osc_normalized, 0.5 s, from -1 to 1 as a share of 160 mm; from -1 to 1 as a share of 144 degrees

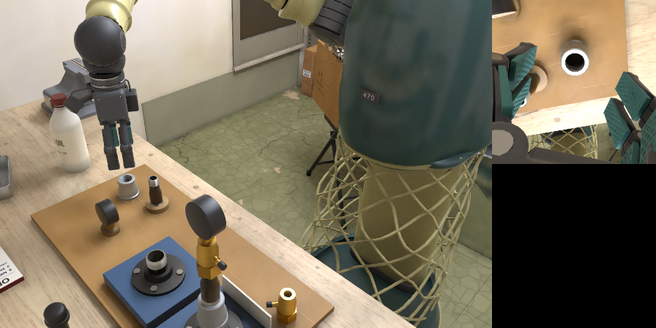R 756 -221 128, 0 0 -100, -47 -88 0, 80. Base. Camera 1080 527 620, -55 -61 -56, -74 67 0

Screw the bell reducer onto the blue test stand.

[-0.001, -0.006, -0.032, 0.000, 0.000, 0.002, -0.42, 0.000, 0.000, 0.000]
